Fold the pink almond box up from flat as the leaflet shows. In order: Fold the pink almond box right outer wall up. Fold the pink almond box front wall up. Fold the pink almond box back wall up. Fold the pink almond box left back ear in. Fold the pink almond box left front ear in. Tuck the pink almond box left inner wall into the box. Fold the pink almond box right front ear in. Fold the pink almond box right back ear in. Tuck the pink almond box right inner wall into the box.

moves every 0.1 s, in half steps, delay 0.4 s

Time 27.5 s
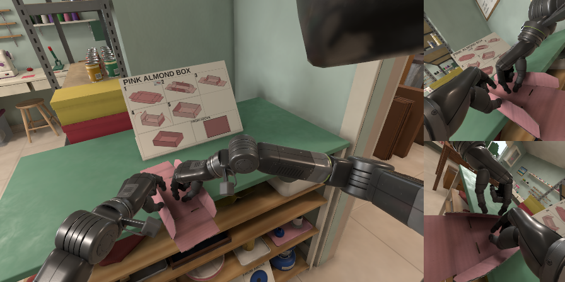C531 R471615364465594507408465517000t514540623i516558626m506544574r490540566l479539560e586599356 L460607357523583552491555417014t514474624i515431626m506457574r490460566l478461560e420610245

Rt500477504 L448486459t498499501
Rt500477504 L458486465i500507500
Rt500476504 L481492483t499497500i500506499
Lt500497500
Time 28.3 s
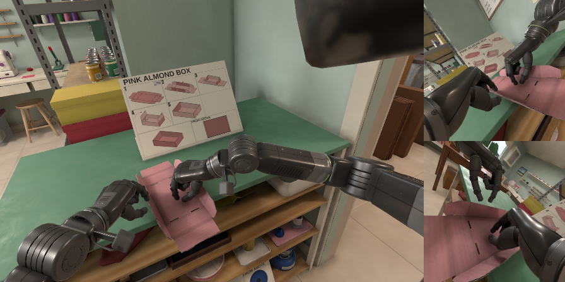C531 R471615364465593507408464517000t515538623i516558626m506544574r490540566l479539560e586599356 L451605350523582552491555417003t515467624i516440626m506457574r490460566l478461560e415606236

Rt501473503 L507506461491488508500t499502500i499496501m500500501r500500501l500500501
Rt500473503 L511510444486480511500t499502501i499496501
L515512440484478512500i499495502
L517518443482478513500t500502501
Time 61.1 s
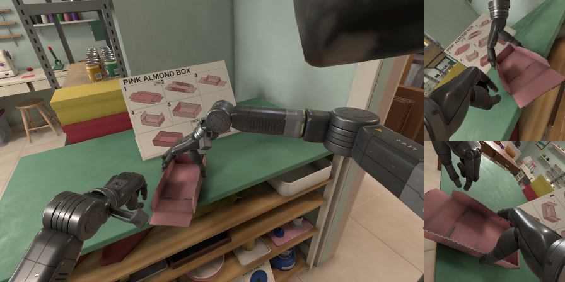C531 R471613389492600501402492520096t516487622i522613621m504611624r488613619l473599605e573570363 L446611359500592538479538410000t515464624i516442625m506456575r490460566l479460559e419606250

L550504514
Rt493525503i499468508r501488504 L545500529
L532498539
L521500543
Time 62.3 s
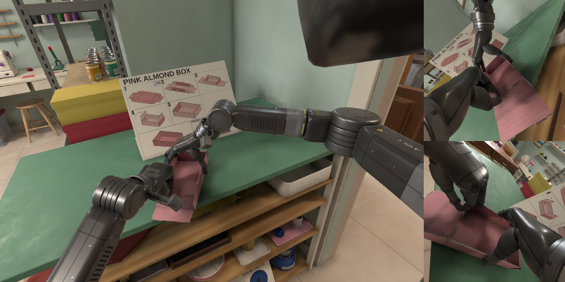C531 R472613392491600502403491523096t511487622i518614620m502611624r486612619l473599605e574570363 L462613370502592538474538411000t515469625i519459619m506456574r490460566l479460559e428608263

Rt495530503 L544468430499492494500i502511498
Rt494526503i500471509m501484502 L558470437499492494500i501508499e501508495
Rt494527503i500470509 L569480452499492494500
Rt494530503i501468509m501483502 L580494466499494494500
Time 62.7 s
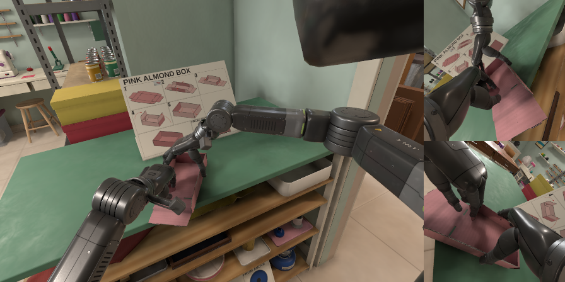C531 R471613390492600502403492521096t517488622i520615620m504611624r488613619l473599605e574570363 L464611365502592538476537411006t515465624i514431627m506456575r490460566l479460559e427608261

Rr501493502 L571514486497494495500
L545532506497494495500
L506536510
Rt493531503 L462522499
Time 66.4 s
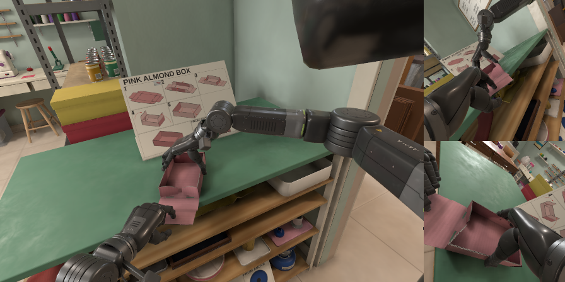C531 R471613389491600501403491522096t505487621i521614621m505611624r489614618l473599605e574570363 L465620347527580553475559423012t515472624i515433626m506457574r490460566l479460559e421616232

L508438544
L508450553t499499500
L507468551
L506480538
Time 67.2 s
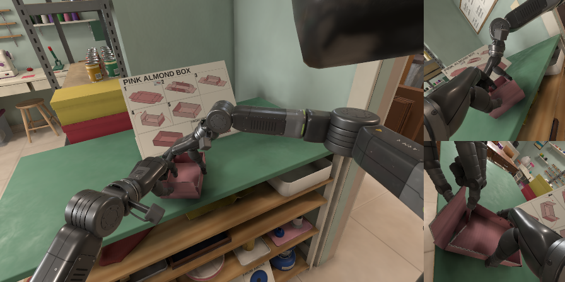C531 R471613389491600501403491522096t504487620i522614621m505611624r490614618l473599605e574570363 L467600365526581553475558423014t515474625i515433626m506457574r490460566l479460559e423608255

Rt497532503i500471508 L490534406
L493546425
L498556462t500501500
L503556498
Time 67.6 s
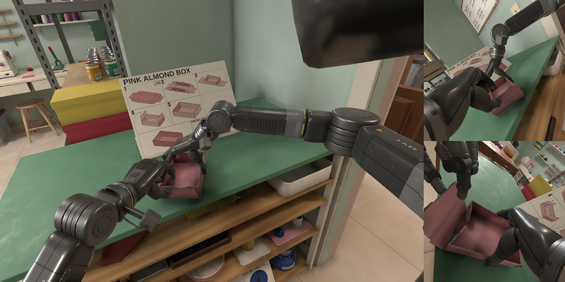C531 R471613389491600501403490522096t504487620i522614621m505611624r490614618l473599605e574570363 L466598356526581553475559423012t515472625i515433626m506457574r490460566l479460559e420609248

L509536527495500499500
L512506544491500496500
L514478543492500495500
L511464538
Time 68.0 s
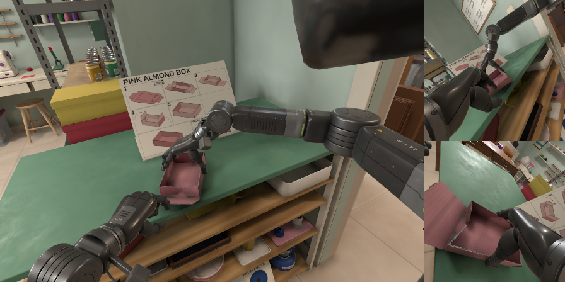C531 R471612389491600501403490522096t504487620i522615620m505611624r490614618l473599605e574570363 L464608341526580553475559423012t515472625i515433626m506457574r490460566l479460559e418612230

L508460542499500498500
Rt498532503 L507464547498502497500
L509474550493502497500
L510484552488502500500
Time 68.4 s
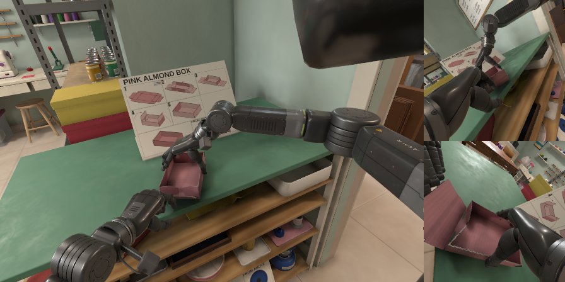C531 R471613389490600501403490522096t504487620i522615620m506611624r490614618l473599605e574570363 L466612347528582550476556421013t515473625i515433626m506457574r490460566l479460559e421613238

L512492551479500503500
L511500547470498504500
L510510536466496506500
L509520527464496505500
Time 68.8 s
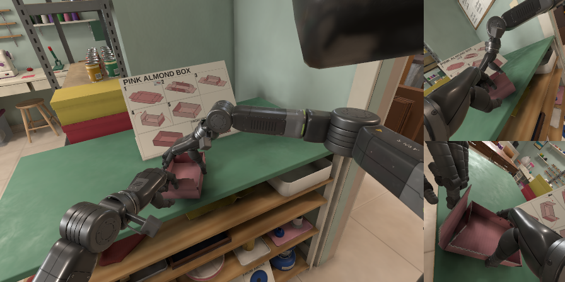C531 R471613389490600501403490522096t504487620i522615620m506611624r490614618l473599605e574570363 L468604358531583547477554419012t515473625i515434626m506457574r490460566l479460559e422610250

Rt499532503 L509524515464496505500i499496501
L507526508465494504500i499496501
L507526503465492504500
L505524501464494505500t500496500i499500500
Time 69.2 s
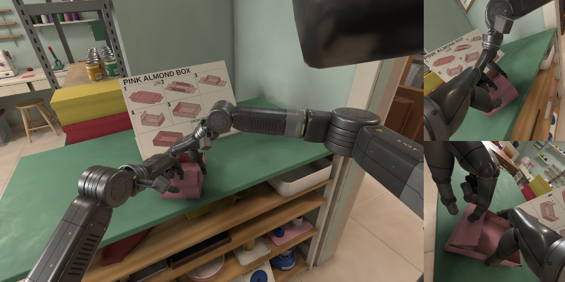C531 R471613389490600501403490522096t504487621i522615620m506611624r490614618l473599605e574570363 L470604367529590532476539411011t515473625i516437625m506457574r490460566l479460559e425602266

L504522500464496505500t500494500i500501500
L502524499466498506500t500494500
L500518496480500505500t500494500
L499510494t500493498i501510498m500500499
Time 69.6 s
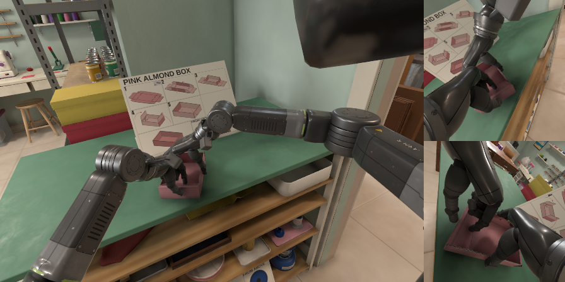C531 R471613389490600501403490522096t504487621i522615620m506611624r490615618l473599605e574571363 L472610369525597504480509403013t515473625i515433626m506456575r490460566l479460559e430595276

L499508494m500500498r500500499l500500499
L499508494498500501500i501510498m500500497r500500498l500500498
L499504494t500495498i501509498
Lt501494498i502510497m500500498r500499498l501500498
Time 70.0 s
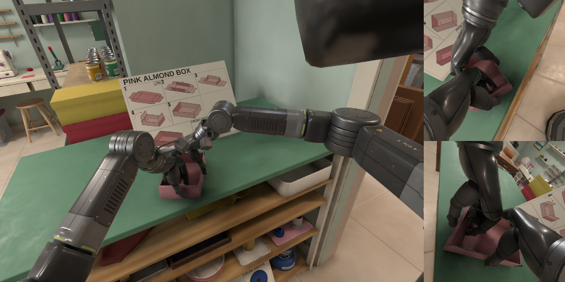C531 R471613389490599501403490521096t505487621i522615620m506611624r490615618l473599605e574570363 L472614369522596483481487403009t515468625i515432626m506456575r490460566l479460559e434589283

L499500494t501493498i502510497m500500498r500499498
Lt501492498i502511497
L500496496t500492497i501512496m500500498l500500499
Rt499533503i499469508m500485501r499494502 Lt501490497i502514496r500500499
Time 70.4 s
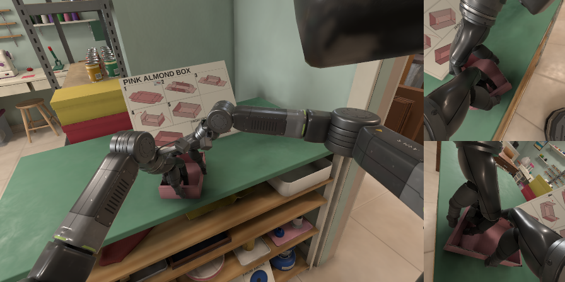C531 R471613389490600501403490521096t505487621i522615620m506611624r490615618l473599605e574571363 L472614369521596482481486403005t515465624i515435625m506456572r490460564l478460558e434589283

Lt501490497i502515496
Lt501489496i502516495m500500499r500500499l500500499
Lt501487496i502516495r500500499
L499496498t502486495i503516494m500500499
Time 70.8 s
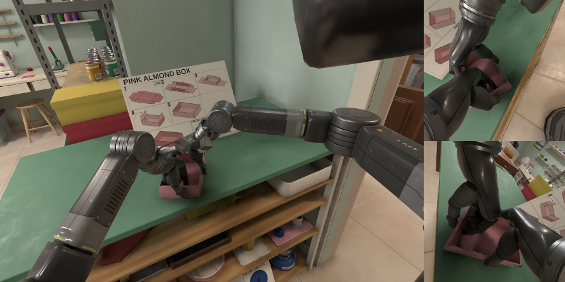C531 R471613389490600501403490521096t505487621i522615620m506611624r490614618l473599605e574570363 L472614368521596482482486403003t515464623i516435625m506456570r490459562l479460556e434589283

Lt502485495i503517494r500499499l500499499
Lt502484494i503518493m500500499r500499499
L499494498t502483493r500499499
L500492496t502481493i503518493r500500499
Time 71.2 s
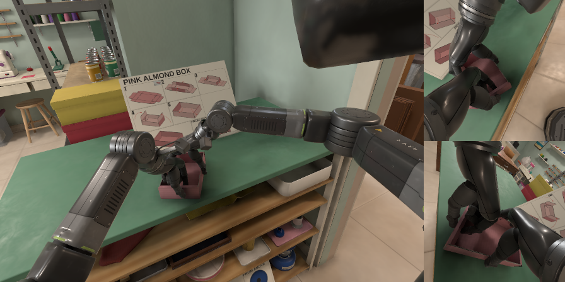C531 R471612389491600501403490521096t505487621i522615620m506611624r490615618l473599605e574570363 L472614368521596482481486403001t515463623i515438625m506456568r490459561l478460555e434590283

Lt502481492i503518493m500500499l501500499
Lt502481492i503519492r500500499
L500494500t502480491i503521491
Lt502478491r499500499l500500499
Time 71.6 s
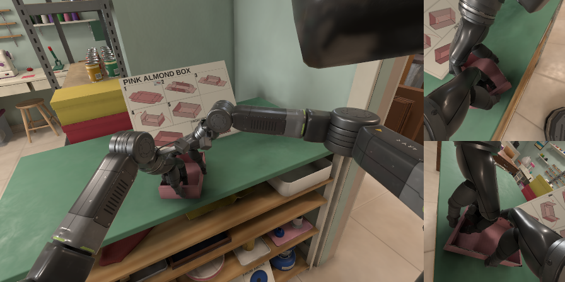C531 R471612389491600501403491521096t505487621i522615620m506611624r490615618l473599605e574570363 L472614368521596482481486403000t516462623i516441624m506456567r490458560l478459555e434589283

Lt503477490i504522490m500499499
L501496502i502522490m500499498r500499498l500499499
Lt501485494i501515494
L500498504t501495498i502505498m500501500r501500500l501500500
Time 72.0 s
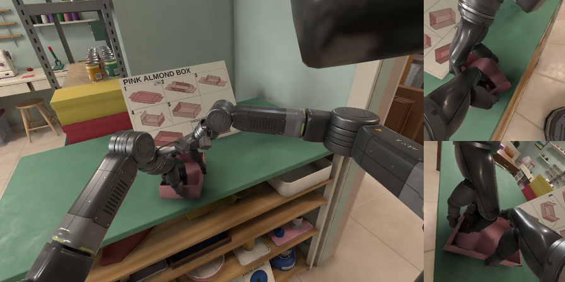C531 R471612389491600501403491521096t504487621i522615620m506611624r490615618l473599605e574570363 L472614368521596482481486403000t516460623i517442624m506456566r490458559l479459554e434590282

L499498505t499496499i500501500m500501509r500502508l500502507
L499500503t501480492i502514494m500501507r500502506l500502505
L500502500t503466483i504526486m500500502r499500502l500500501
L499504498t504461479i506530483m500500497r500500497
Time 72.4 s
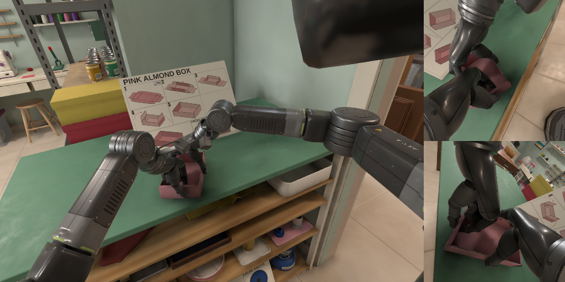C531 R471612389491600501403491521096t504487621i522615620m506611624r490615618l473599605e574570363 L472614368521596482481486403000t516461623i516443624m506455565r490458558l478459553e434589283

L497504499i506528484
Rt502533504i499468509r500495502 L499504498m500500497r500500497l501499498
Lm500500497r500500497l500499498
Lm500500497l500499498
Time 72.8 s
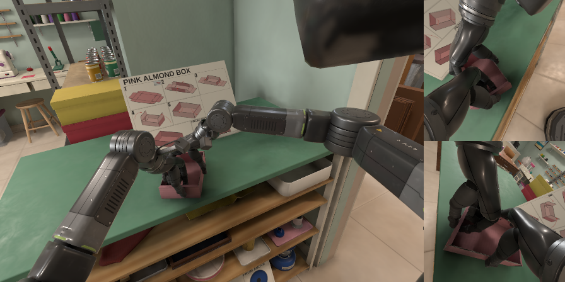C531 R471612390491600501403491521096t503488621i522615620m506611624r490615618l473599605e574570363 L472614369521596482481486403000t516462624i516445623m507457571r490460563l478460557e434589283

L499502498t504464480m500500497r500499497l500500498
L498500497
Lm500499498l500500498
L499498498
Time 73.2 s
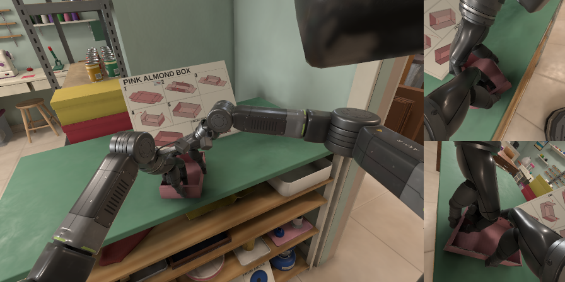C531 R471613390490600501403490521096t504487621i522615620m506611624r490615618l473599605e574571363 L472614368521596483481486403000t516461624i517445623m507457567r490459560l479459554e434590283

Lm500499499r499499499
L499496498
hold
hold
L498500497505500497500t503467482i505526486r500499500
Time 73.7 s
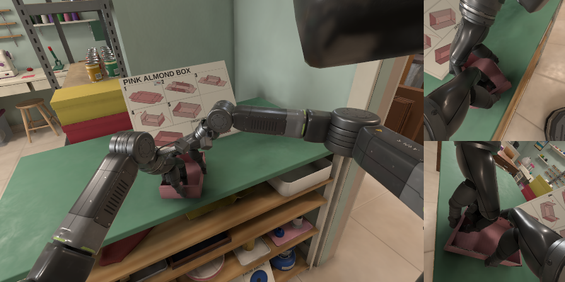C531 R471613390490600501403490521096t504487621i522615620m506611624r490615618l473599605e574571363 L472614368521596482481486403000t516461624i516445623m507456563r490458556l478459551e434590283

L498504497510500494500t502474488i503519491m500500499r500499499l500499500
L498506497513500495500t501482493i502512496
L500510496514500496500t500486495i500508497
L502512496511502496500t498489496i497506498
L500514496508500498500t499492497i499503499
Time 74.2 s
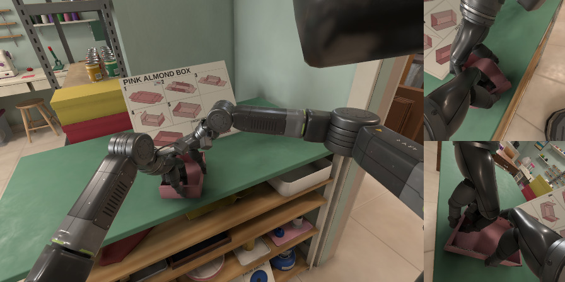C531 R471613390491600501403490521096t504487621i522615620m506611624r490615618l473599605e574570363 L472614368522596485481489402000t516461623i517444624m507455563r490457556l478459551e434590282

Rt503533504r499494502 L501516497t499493498i500502499
L499516498500500500500t499495498i500502499m500500501r500500501l501501501
Li500501500m500500503r500500502
Lt498495499i499500500r500501502l501501502
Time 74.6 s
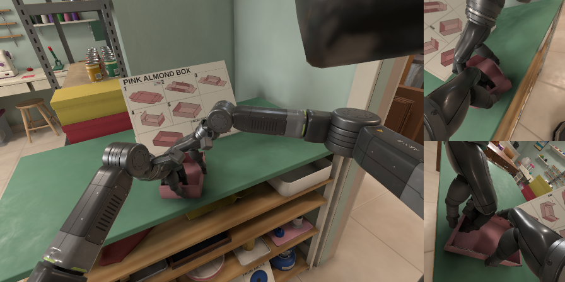C531 R471613390490600502403490521096t504487621i522615620m506611624r490615618l473599605e574571363 L472615368525597494481499402000t517461624i517443624m507455562r490457555l478458551e431594278

L499514498t498496499m499501505r500501502
Lt499497499m500500502
L501512497t500499499m500500501r500499500l500500499
Lt500500499i500499500m500499500r500499499
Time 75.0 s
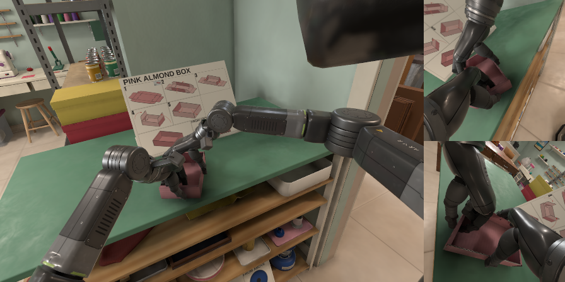C531 R471613390490600501403490521096t504487621i522615620m506611624r490615618l473599605e574571363 L472615368525597496481501402000t517462624i516442625m507455561r490457557l478459552e431596277

L501508497t500501500
L501504497t500501500i500498500
L501492497t500502500i500497500
L500478496t500507500i500494500m500500502r500501501l500500501
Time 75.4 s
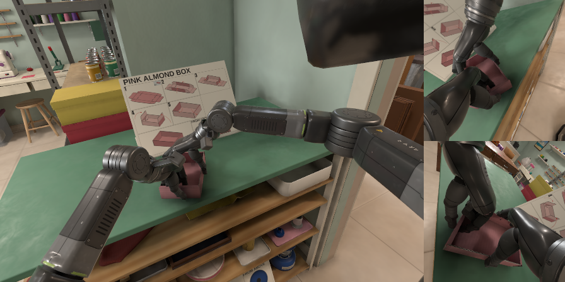C531 R471613390490600501403490521096t505487621i522614620m506611624r490615618l473599605e574571363 L472615368525597496481501402000t517463624i516442624m507455562r490457557l478459552e431596277

Ri498469508r499495501 L501456497t499509500i500492500m500503505r500502503l501502503
L500442496503500501500i499493500m500502508r500503504l501502505e491468508
L500442481514504503500t498504500i499495500m500500507r500501506l500500504
Rt500534504r500497501 L498450469522506506500i500498501m500500506l500500503
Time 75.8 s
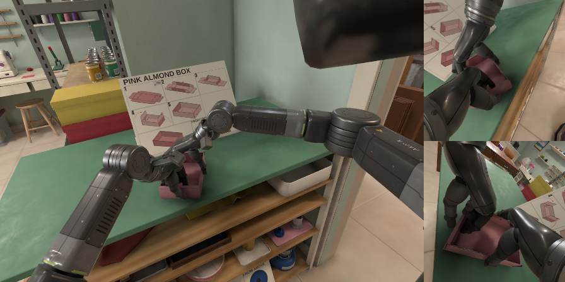C531 R471613390490600501403490521096t505487621i522614620m506611624r490615618l473599605e574571363 L472615368525597495481500402004t517465624i516437625m507454562r490457557l478459551e431595277

L496468474515506502500i500502501m499500505r500500505l500500504
Lt500497500i501503500m500500503r500500502l501501502
L499500498500500500500t500500501i500502500m500500502r500500502l501501502
Lt500498500i500504499
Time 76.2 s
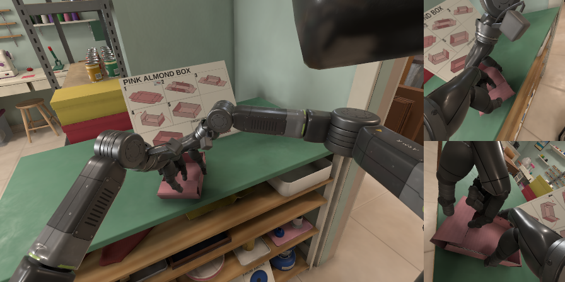C531 R471613389490600501403490521096t506487621i522615620m506611624r490614617l473599605e574571363 L472603366523597501479506402015t516473624i515429625m507456570r490460562l478460556e428591277

L502498499i500504499m500500498r500500499l500500499
L500498496502500499500t500501500i500501500m500500501r500500501l500499500
L498498485515500498500
L494498471527500495500r500500501l500500501
